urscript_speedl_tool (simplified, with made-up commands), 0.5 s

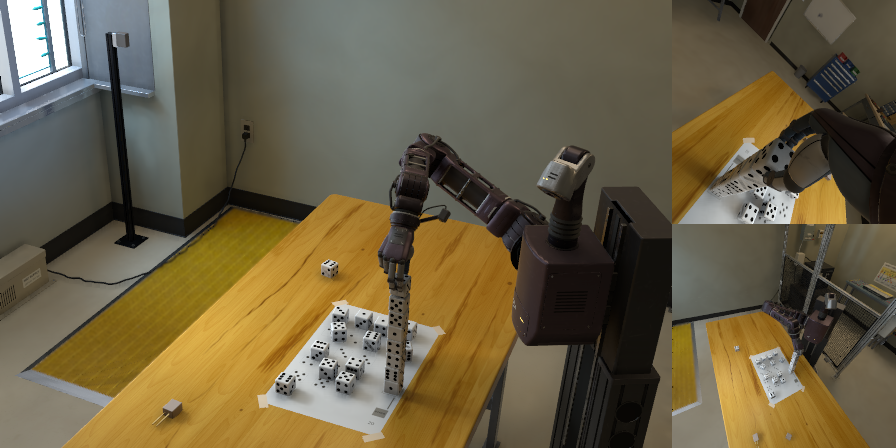R 160 965 1561, 2 100 -1, -39 0 -92, 32, tips 13 13 104, 20 58 106, 5 58 105, -8 35 47, -18 35 43. Base. Camera 1261, 1 47 88, 100 -2 0

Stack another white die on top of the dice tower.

speedl(in_tool([-0.001, -0.001, 0.007, 0.00, 0.00, 0.00]), a=5)
rq_move(199)
set_thumb([0.001, -0.026, 0.006])
set_index([0.002, 0.013, 0.004])
set_middle([0.001, 0.011, 0.004])
set_ring([0.000, 0.000, 0.000])
set_little([0.000, 0.000, 0.000])
set_base([0.000, 0.000, 0.000])
